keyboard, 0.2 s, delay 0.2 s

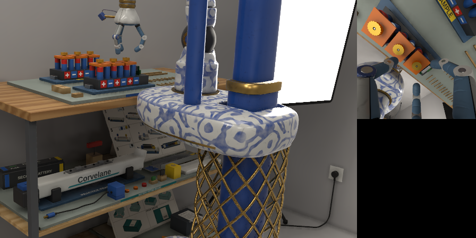R -182 173 1689, 0 100 1, 46 -1 89, 70, tips 0 -51 146, 35 21 143, -32 18 139. Base. Camera 1186, 1 24 97, 100 -5 0

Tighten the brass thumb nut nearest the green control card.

> f2 q16 x28 thumb 0 8 -8 index -3 -2 0
